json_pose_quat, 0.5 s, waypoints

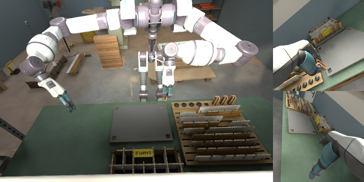R 624 -577 186, 0 0 -100, 66 75 0, 119, tips 21 -14 152, 30 130 154, 6 130 155. L 559 26 164, 0 0 -100, -100 1 0, 19, tips 21 -38 153, 30 -77 155, 6 -77 154. Base. Camera 1138 -123 772, -70 -4 -71, 1 100 -6
{"right": {"position": [0.624, -0.577, 0.186], "rotation": [0.001, 0.354, 0.935, -0.002], "gripper": 0.119, "thumb": [0.021, -0.014, 0.152], "index": [0.030, 0.130, 0.154], "middle": [0.006, 0.130, 0.155]}, "left": {"position": [0.559, 0.026, 0.164], "rotation": [0.002, -0.703, 0.712, 0.000], "gripper": 0.019, "thumb": [0.021, -0.038, 0.153], "index": [0.030, -0.077, 0.155], "middle": [0.006, -0.077, 0.154]}, "base": [0.000, 0.000, 0.000]}

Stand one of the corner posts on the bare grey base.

{"right": {"position": [0.624, -0.575, 0.186]}, "left": {"position": [0.558, 0.019, 0.103], "rotation": [0.000, -0.702, 0.712, -0.002], "gripper": 0.004, "thumb": [0.022, -0.053, 0.148], "index": [0.030, -0.066, 0.152], "middle": [0.006, -0.072, 0.152]}}
